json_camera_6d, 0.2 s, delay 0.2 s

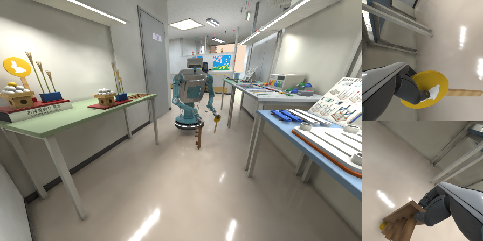R 254 82 1704, -7 92 39, 85 26 -46, 6, tips 14 32 124, 22 53 125, 4 55 125. L 538 -33 1950, 42 73 54, -47 -34 82, 3, tips 14 -36 124, 20 -53 126, 3 -55 125. Base. Camera 1036, -1 -93 -37
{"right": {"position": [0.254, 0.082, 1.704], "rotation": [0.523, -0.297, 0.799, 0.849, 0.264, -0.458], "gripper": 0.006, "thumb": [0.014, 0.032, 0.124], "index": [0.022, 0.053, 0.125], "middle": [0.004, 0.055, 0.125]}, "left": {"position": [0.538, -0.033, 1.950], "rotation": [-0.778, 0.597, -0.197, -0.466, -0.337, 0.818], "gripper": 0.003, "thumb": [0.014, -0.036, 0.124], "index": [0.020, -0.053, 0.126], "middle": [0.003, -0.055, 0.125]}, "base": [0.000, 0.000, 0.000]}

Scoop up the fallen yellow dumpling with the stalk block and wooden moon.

{"right": {"position": [0.255, 0.080, 1.704], "rotation": [0.523, -0.296, 0.799, 0.849, 0.264, -0.458], "gripper": 0.000, "thumb": [0.021, 0.063, 0.111], "index": [0.019, 0.031, 0.113], "middle": [0.005, 0.048, 0.121]}, "left": {"position": [0.538, -0.034, 1.949], "rotation": [-0.778, 0.597, -0.197, -0.466, -0.337, 0.818], "gripper": 0.000, "thumb": [0.016, -0.060, 0.114], "index": [0.019, -0.037, 0.119], "middle": [0.004, -0.046, 0.121]}, "base": [-0.021, -0.020, 0.000]}
